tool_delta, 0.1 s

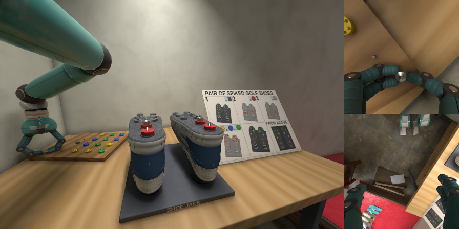R 325 -90 12, 0 100 0, -69 0 72, 126, tips 0 -75 146, 12 74 147, -12 74 147. L -502 241 419, 0 100 -1, -67 0 -74, 12, tips 0 16 129, 12 -13 131, -12 -12 131. Base. Head 46 11. Camera 257, 0 19 98, 100 0 0

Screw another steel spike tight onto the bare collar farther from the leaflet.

R500500500 L500500493500500500488t500496498i500503498m500503498 B500500500
